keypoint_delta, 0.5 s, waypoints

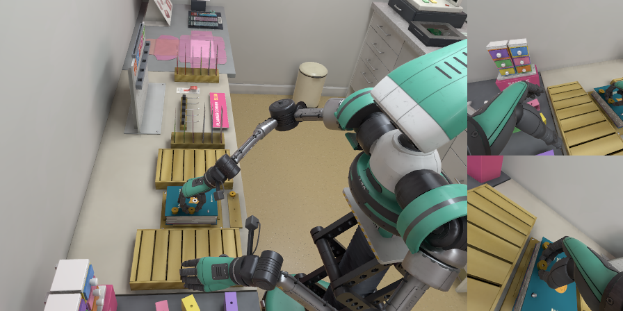R -57 967 824, 0 100 -1, -100 0 4, 13, tips 13 34 124, 23 63 125, 6 61 124, -10 41 57, -21 40 52. L 6 830 526, -10 83 55, 99 1 16, 96, tips 15 12 123, 21 -106 124, 4 -106 125, -13 -107 122, -28 -104 102. Base. Camera 1001, 6 65 75, 100 -9 0

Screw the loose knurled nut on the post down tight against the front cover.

R499499498487501500514501503t509534483i498482493m499486493r500502499l500501499 L500500499 B500500500
